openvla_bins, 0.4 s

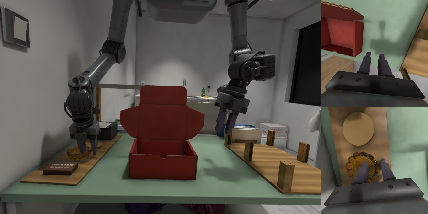R -284 172 665, -5 89 46, 100 4 3, 36. L 221 79 588, -25 96 15, 97 25 3, 24. Base. Camera 1100, 4 -99 -12

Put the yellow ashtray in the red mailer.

128 129 128 128 128 128 1 128 128 128 128 128 128 66 128 128 128
